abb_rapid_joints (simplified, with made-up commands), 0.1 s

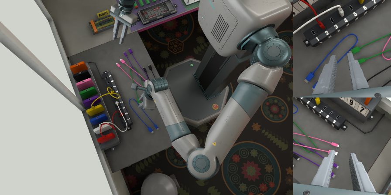R joints 80 68 -103 142 47 -61 55, 474 -257 173, 41 23 -88, 48 -88 0, 33. L joints 74 35 -99 126 53 -78 70, 503 95 109, 25 -12 -96, -44 -90 0, 25. Torso joints 802. Base. Camera 609 388 1226, -12 -27 -96, -91 42 0
T_ROB_R: MoveAbsJ [80.2,68.2,-103.4,141.6,46.9,-61.3,54.8], v10, fine, tool0;
T_ROB_R: g_MoveTo 32.9;
T_ROB_L: MoveAbsJ [73.7,35.4,-99.0,126.3,52.5,-77.5,69.8], v10, fine, tool0;
T_ROB_L: g_MoveTo 24.7;
Set_torso [802.3];
Set_base [0.0,0.0,0.0];

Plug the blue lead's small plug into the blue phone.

T_ROB_R: MoveAbsJ [81.7,66.3,-102.9,141.8,52.4,-69.1,61.7], v80, fine, tool0;
T_ROB_R: g_MoveTo 29.9;
T_ROB_L: MoveAbsJ [77.6,39.9,-101.4,124.9,60.2,-72.1,52.8], v200, fine, tool0;
Set_base [0.0,0.1,0.0];
